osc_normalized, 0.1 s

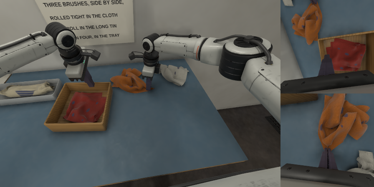R 600 -142 14, 0 0 -100, 91 -41 0, 3. L 596 142 97, 20 -3 -98, -97 15 -21, 0. Base. Head -10 50. Camera 145 -13 521, 63 -11 -76, -18 -98 0

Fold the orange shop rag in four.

[-0.020, -0.009, 0.084, 0.003, -0.024, -0.006, 0.94, -0.021, -0.002, 0.048, -0.022, -0.004, 0.014, 0.91, 0.000, 0.000, 0.000, 0.000, 0.000]
